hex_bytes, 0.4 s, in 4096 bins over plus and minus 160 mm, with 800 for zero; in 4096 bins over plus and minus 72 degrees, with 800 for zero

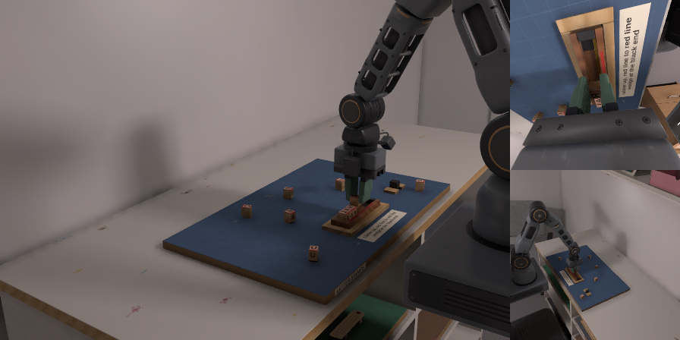R 209 474 1161, -1 100 0, 81 0 -59, 19. Base. Camera 546, -1 33 94, 100 3 0

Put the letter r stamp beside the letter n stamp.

7DF80B871800800800FFF800800800
